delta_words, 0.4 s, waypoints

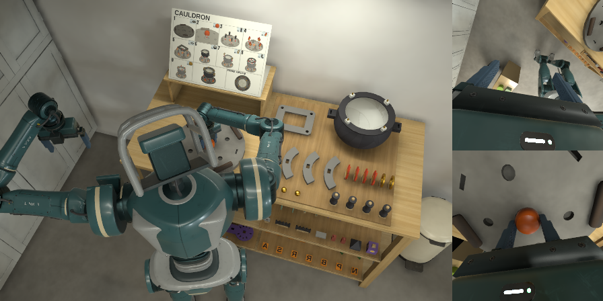R -127 1424 979, 0 100 0, 88 0 48, 48. L -553 1066 729, 0 100 0, 99 0 10, 110. Base. Camera 1469, -3 84 55, 100 4 0

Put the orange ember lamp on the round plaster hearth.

R down 5 close 10
